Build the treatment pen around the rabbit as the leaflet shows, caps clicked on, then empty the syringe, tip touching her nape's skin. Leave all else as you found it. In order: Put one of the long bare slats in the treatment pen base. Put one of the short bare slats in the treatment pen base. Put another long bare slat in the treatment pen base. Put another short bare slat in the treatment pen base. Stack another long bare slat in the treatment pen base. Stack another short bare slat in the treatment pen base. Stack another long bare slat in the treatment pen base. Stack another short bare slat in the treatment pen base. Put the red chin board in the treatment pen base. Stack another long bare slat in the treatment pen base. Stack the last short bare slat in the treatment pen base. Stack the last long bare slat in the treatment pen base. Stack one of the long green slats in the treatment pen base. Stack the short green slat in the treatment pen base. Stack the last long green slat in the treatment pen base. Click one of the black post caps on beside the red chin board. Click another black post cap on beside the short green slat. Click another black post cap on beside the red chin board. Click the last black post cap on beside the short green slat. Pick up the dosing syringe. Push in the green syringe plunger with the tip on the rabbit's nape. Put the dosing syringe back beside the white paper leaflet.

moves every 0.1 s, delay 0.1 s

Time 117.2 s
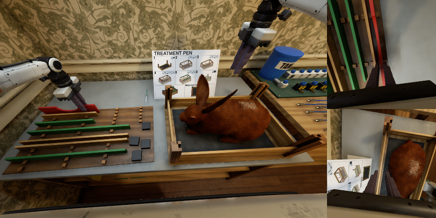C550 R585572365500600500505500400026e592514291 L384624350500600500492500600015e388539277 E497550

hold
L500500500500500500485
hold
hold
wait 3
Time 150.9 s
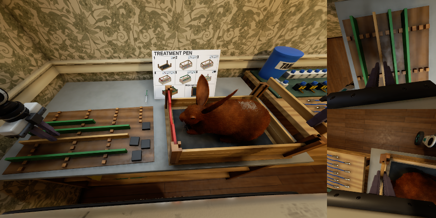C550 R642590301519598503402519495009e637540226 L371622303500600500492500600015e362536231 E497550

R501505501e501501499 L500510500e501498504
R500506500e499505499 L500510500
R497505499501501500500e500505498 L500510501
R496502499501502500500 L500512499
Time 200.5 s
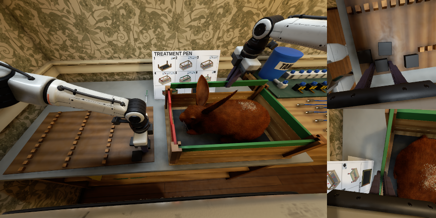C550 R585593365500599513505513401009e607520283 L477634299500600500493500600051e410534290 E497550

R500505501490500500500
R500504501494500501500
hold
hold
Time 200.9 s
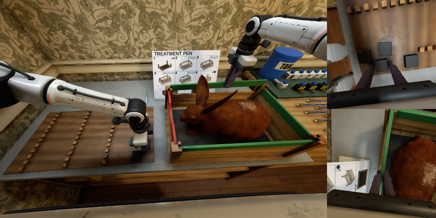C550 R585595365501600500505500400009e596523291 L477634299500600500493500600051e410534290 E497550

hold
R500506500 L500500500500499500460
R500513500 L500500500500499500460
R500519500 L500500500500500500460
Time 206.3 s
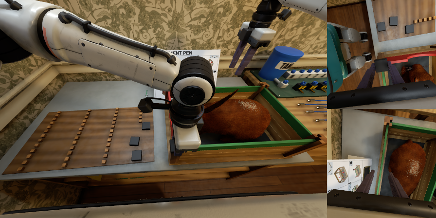C550 R584572365501600500505500400051e592513291 L510595281500600500495500600043e438509291 E497550

hold
hold
L500504501
L500501501
L500499501e499496499
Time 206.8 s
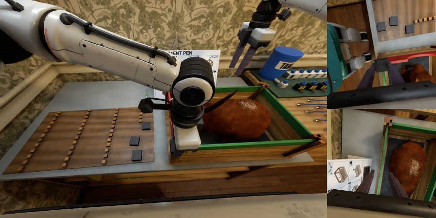C550 R584572365501600500505500400051e592513291 L510595282500600500495500600043e438510291 E497550

L500498501
hold
hold
L500498501500500500511
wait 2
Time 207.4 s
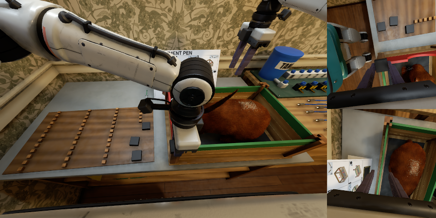C550 R584572365501600500505500400051e592513291 L510595281500600500495500600043e438509291 E497550

hold
R500500500
hold
R497496497500502501500 L500495500
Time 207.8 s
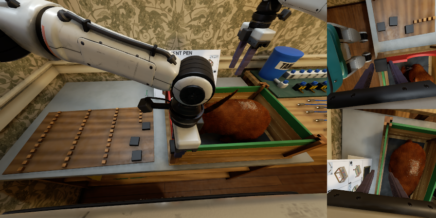C550 R584572365501600500505500400051e592513291 L510594282500600500495500600054e438509291 E497550

R492490492500504501500 L500485500
R485479485502508502500 L495477500
R475466476503514503500 L485473502
R467459470503518504500 L468478506
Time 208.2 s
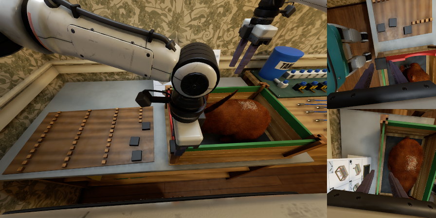C550 R581567362499600502498502400051e596510287 L509588282500600500495500600054e436506289 E497550

R461459469503519504500e511475479 L450490510e448498490
R453466474503520504500e502477484 L438498513e438503485
R443478480503521505500e493482493 L435500513e436507480
R437489486503520505500e485485501 L436500513e439511474
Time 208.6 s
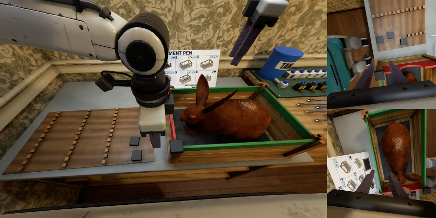C550 R564550349495599509469507405051e601500278 L489582286501600500495500600054e415505285 E497550

R434496491503520505500e478486505 L435500514e442513469
R434502492503519505500e474488508 L435500514e447514465
R435509491503518505500e472489508 L435499514e452516462
R440519489503519505500e474491507 L435499514e458517460
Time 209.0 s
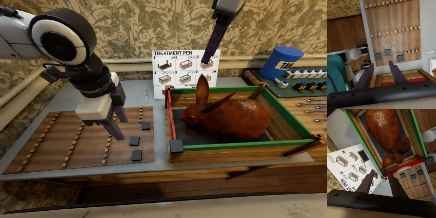C550 R535548344492598516442509419051e592493280 L461582292501600500495500600054e388511271 E497550

R446531487503521505500e477494507 L435500514e465517460
R451539485504521506500e476496507 L436500514e471516462
R454543484504520506500e472497507 L438500513e478515465
R455544484504519505500e465499508 L448500511500500501500
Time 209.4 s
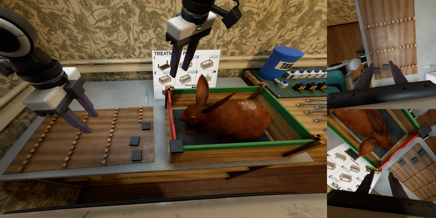C550 R511560339492597524419508441051e580490283 L433582298501600500495500600054e372519253 E497550

R456545484504519505500e458500508 L463500508
R457546484503520505500e452502507 L478500505
R459546485504521505500e446505505 L491500503
R465544487504520505500e449508502
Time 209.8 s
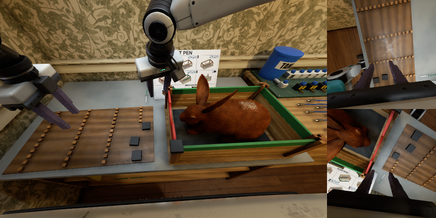C550 R491580331494595532405505468051e561490286 L416582301501600500495500600054e367523244 E497550

R474540490503515504500e458511501
R482536494502509503500e472517506
R486534495e485526513
R490534497500501501500e494533516
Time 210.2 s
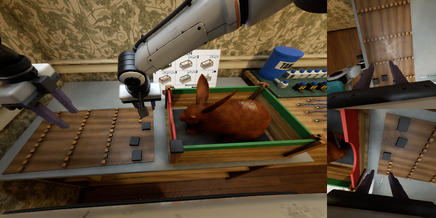C550 R479598327497593537400501491051e542495288 L415582301500600500495500600054e367523245 E497550

R493535498e498537517
R495535498e497535514
R497535499e498535512
R498533499e501533510
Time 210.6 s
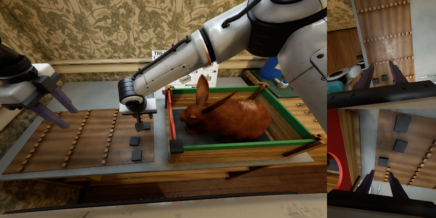C550 R475614326497593537400500492051e540510295 L415582301500600500495500600054e367523244 E497550

R500527500e502530508
R500518500e505523506
R500507500e504511503
Re501500500
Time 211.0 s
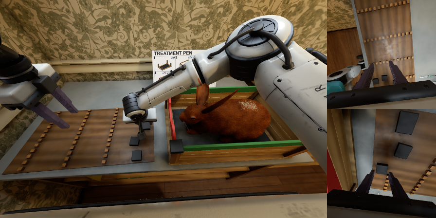C550 R475626325497593537400500492051e540524298 L415582301500600500495500600054e367523244 E497550

hold
hold
R500506500
R500513501
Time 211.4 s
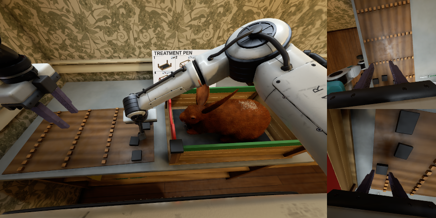C550 R475626325497593537400500492051e541524298 L415582301500600500495500600054e367523245 E497550

R500516501 L500500500
R500514501e501514502
R500508500
hold
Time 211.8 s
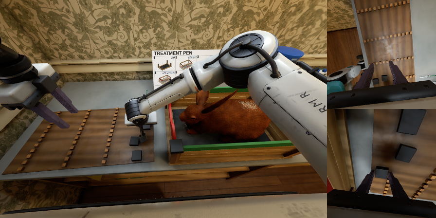C550 R475632326497593537400500492051e540529299 L415582301500600500495500600054e367523245 E497550

hold
hold
R500500500500500500460
R500500500500500500460
R500500500500500500460
